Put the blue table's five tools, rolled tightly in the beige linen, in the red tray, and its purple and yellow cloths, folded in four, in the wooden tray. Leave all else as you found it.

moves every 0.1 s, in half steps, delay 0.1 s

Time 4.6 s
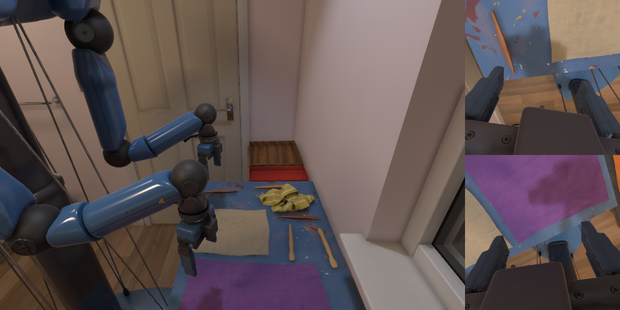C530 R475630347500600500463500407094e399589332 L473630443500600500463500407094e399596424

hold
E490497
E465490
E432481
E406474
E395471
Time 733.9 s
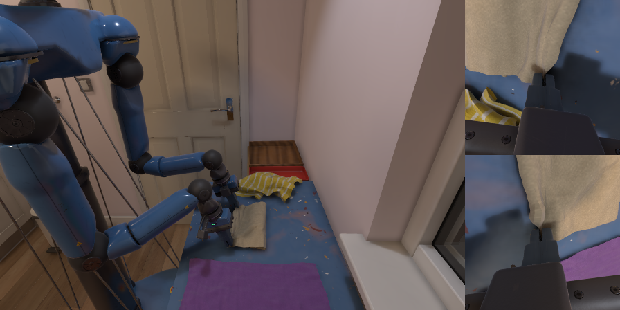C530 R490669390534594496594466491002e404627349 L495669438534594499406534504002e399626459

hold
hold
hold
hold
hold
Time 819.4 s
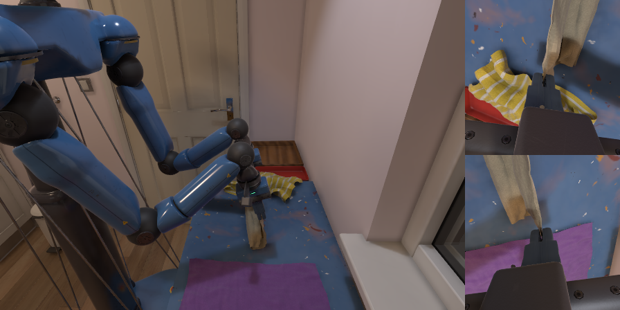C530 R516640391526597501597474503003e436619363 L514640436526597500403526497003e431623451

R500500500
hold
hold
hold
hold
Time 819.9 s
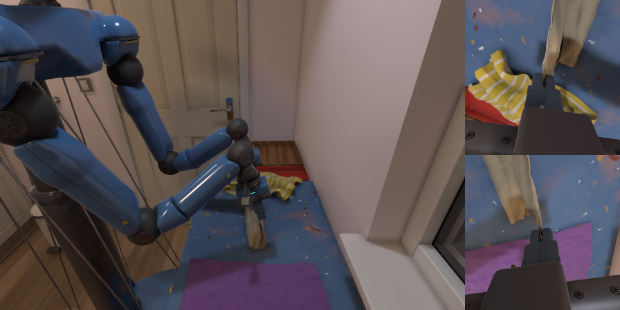C530 R517640391526597501597474503003e436619363 L514640436526597500403526497003e432623451

R488502501 L488500501
R476504499500500502500 L476502499500500502500
R472504499 L470504499
R472504499500502504500 L470506499500500504500
R474506499 L474508499
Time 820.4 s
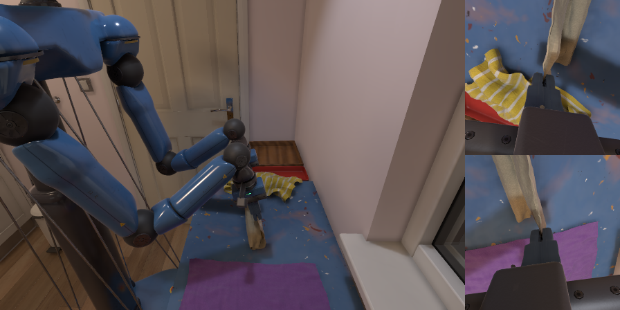C530 R512641390524597501597476503003e432621362 L510641436524597500403524497003e427624452

R476510499500500504500 L476508499500500504500
R476510499500498504500 L478510499500500504500
R476510499500500504500 L478512499500500504500
R476512499500500504500 L476512501500500504500
R478514501500500504500 L478512501500500504500
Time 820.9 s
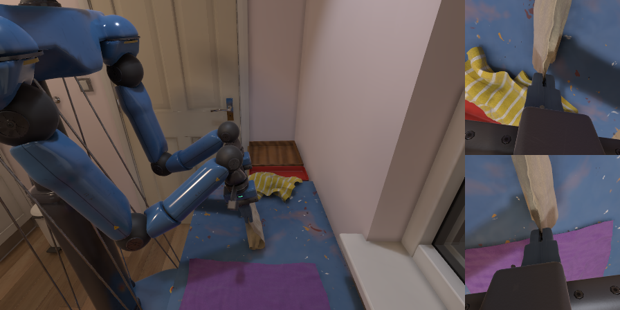C530 R505644390521598501598479502003e427622360 L503644436521598501402521497003e422625453

R480514501498500504500 L478514499500500504500
R480516499498500506500 L480516499500500504500
R480516499500500506500 L482516499500500504500
R482516499500500504500 L482518499500500506500
R484518499500500504500 L482518499
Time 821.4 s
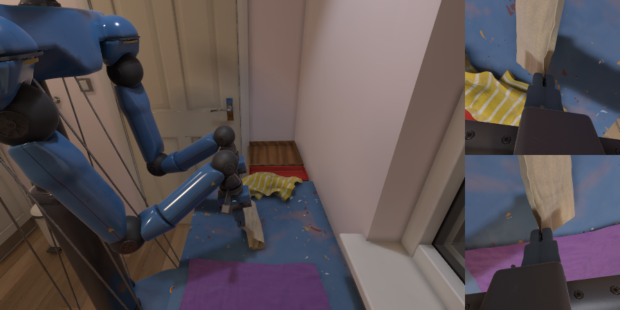C530 R499648390516599500599484503003e424623359 L497648436517599501401517497003e418626454

R484518499 L484518499498500504500
R484518499500500502500 L484518501
R484520501500500504500 L484520501500500502500
R486520501 L486520501500500504500
R488520501500500504500 L488520501500500504500
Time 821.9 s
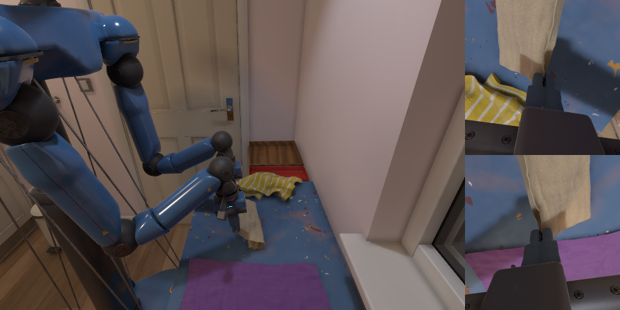C530 R495654390513599500599487503003e420624357 L493654436513599500401513497003e414626455

R490522500 L490520500500500504500
R492522498500500502500 L492522498
R492522498500500504500 L492522498500500504500
R494522500500500506500 L494522500500500504500
R496524500 L496524500500500504500
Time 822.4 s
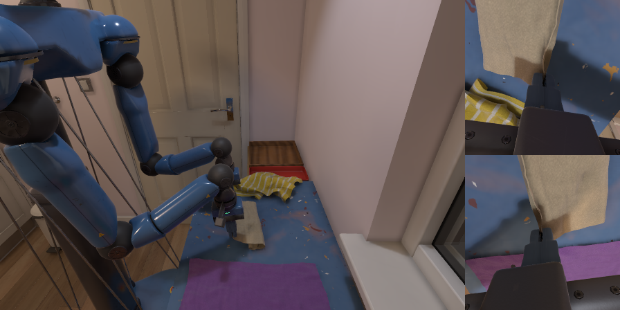C530 R492660390509600500600491503003e418625356 L490660436509600500400509497003e411626455

R496524500500500504500 L496524500500500504500
R496524500500500504500 L496522500500500504500
R498520500500500504500 L498522500498500504500
R498520500 L498520500
R500518500500500502500 L500518500500500502500
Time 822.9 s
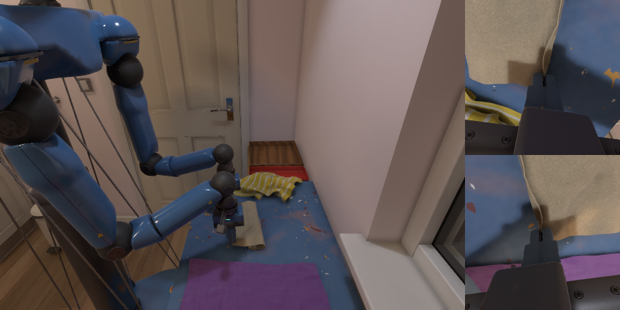C530 R492667390505600500600495503003e418625356 L490667436505600500400505497003e411626455

R500516500 L500518500
R502514500 L502516500500500502500
R504514500500500502500 L502514500
R504514498 L504512500
hold
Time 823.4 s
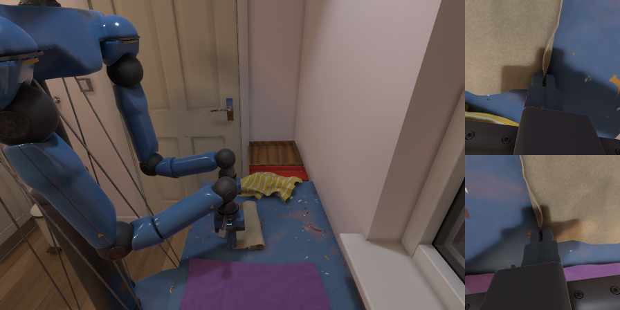C530 R492671390504600500600496503003e419625356 L490671436504600500400504497003e411626455

R500502500
hold
hold
R500500500500500500510 L500500500500500502510
R500500500500500500505 L500502500500500502505
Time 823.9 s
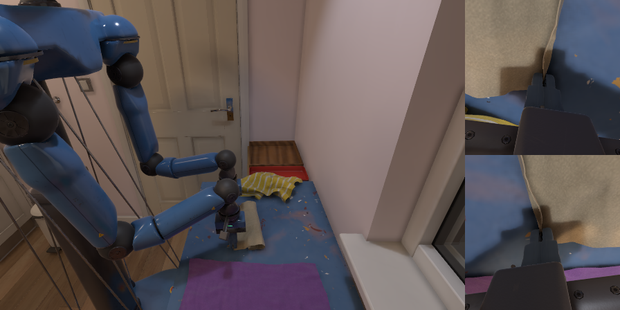C530 R492672390504600500600496503003e419625356 L490672436504600500400504497003e412626455

R500500500500500500507 L500502500500500500507
hold
hold
hold
R498500500
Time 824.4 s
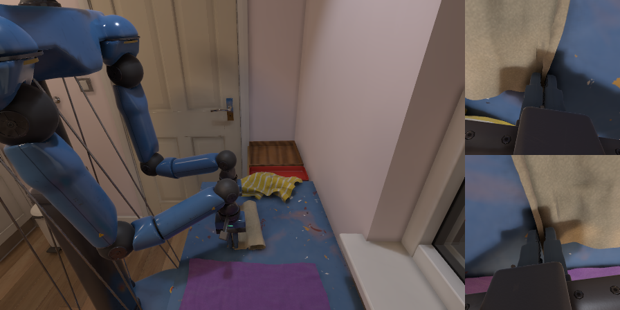C530 R492672390504600500600496503010e419625356 L490672436503600500400503497009e412626455

R496500500 L496500500
R494500500 L492500500
R490500498 L490498500
R486500499500500500504 L486498501500500500504
R488500501 L486500499
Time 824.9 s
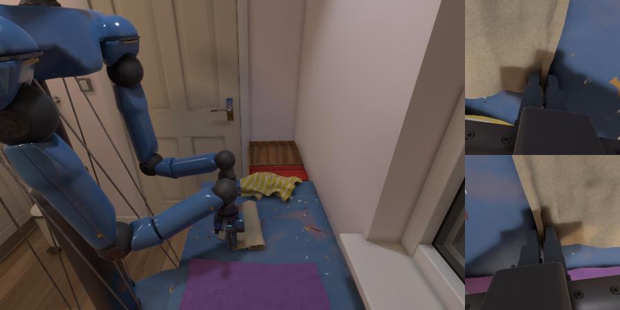C530 R490672390504600500600496503010e417625355 L489672436503600500400503497009e410627456

R490496500500500500506 L490498498500500500506
R494488500 L496490500
R496480500498500500511 L498480500500500500505
R498472500 L498470500
R500466498500500500508 L500466500500500500513
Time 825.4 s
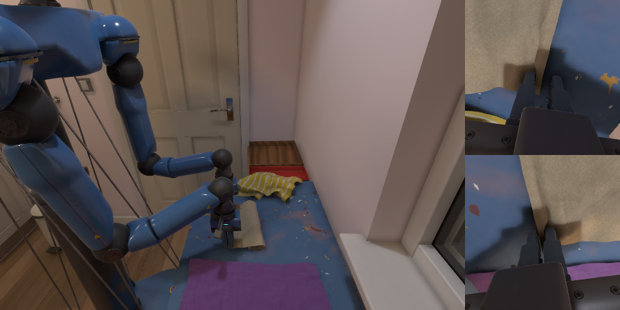C530 R488669390504600500600496503020e416625355 L487669436504600500400504497020e409627456

R500466492502502498500 L510470494
R497470482500502496504 L521474487500500500513
R497474470500502494500 L535476478
R498476460500504494503 L547480472500498500514
R500478454500504494500 L549484468
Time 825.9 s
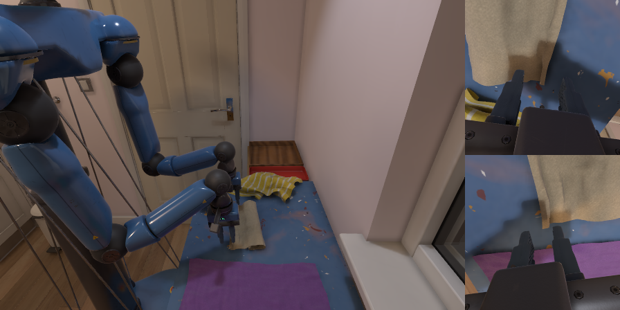C530 R488660384508600500600492500030e413626353 L494661431504600500400504496060e419626453

R498480452500502494500 L547490466500498500508
R500482452500502494500 L539494468500498502500
R502484452500504496500 L531498473500500502508
R502486452500504494500 L529500473500500502500
R504488450500502494500 L529502471500500502508
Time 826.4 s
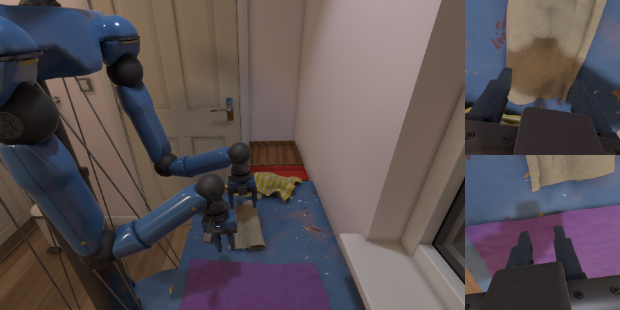C530 R488655371513599500599487498030e409626350 L504660423502600500400502496076e431623448

R508490446498502494500 L525506469498500502500
R508492448498504494500 L521508471498500502500
R505496468 L513504483500500502500
hold
hold
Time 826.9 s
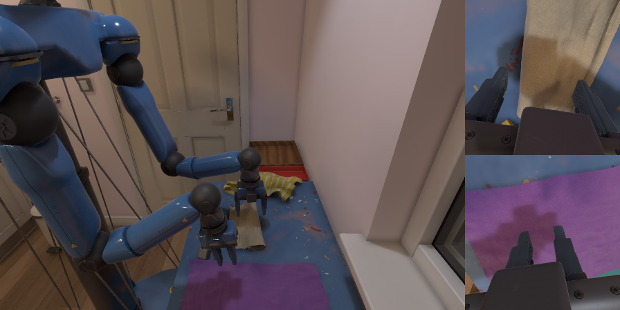C530 R490653359517599499598483496030e407626349 L509661417500600500400500495084e437621445

hold
hold
L502508494500500500497
L503516488500500500494
L505518486500498500500
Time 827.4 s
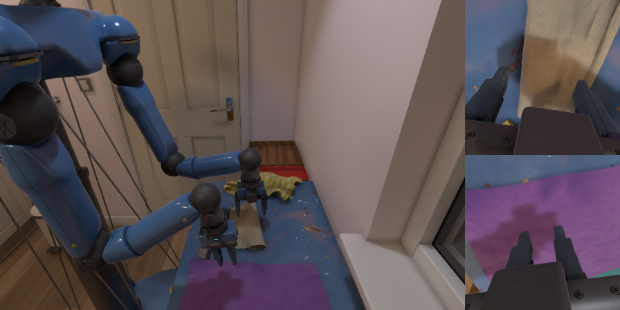C530 R490653360517599499598483496030e407626349 L509662416500600500400500495084e437621445

L503518488
L504516492500498500496
L502514496500498500495
L502516498
L502516500
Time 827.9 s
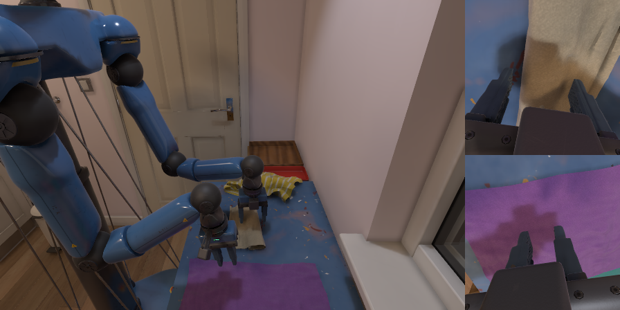C530 R490653360517599499598483496030e407626349 L510667414500600500400500494073e438620444

L500516500
L500516500
L500514500
L500512500500500500497
L500508500
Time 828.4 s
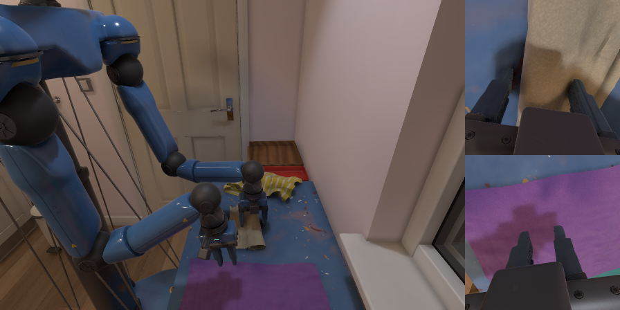C530 R490653360517599499598483496030e407626349 L511672414500600500400500494073e437621444

L500504500
L500502500
hold
hold
L500500500500500498495
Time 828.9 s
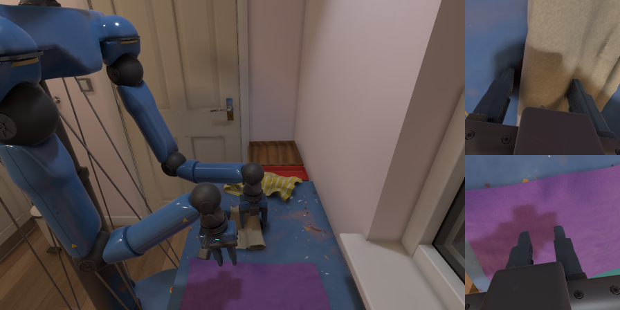C530 R490653360517599499598483496030e407626349 L511673414500600500400500494070e437621444

hold
hold
hold
L500500500500500500494
hold
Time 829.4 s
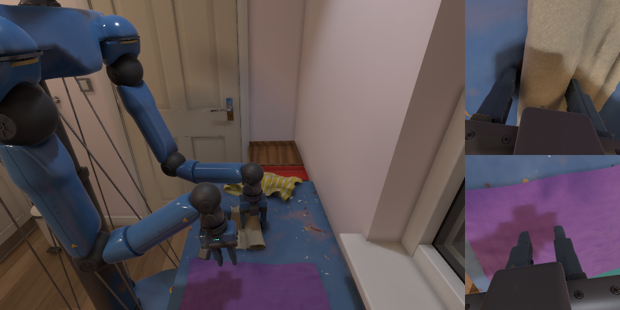C530 R490653360517599499598483496030e407626349 L511673414500600500400500494059e437621444

hold
hold
L502500500500500500495
hold
hold
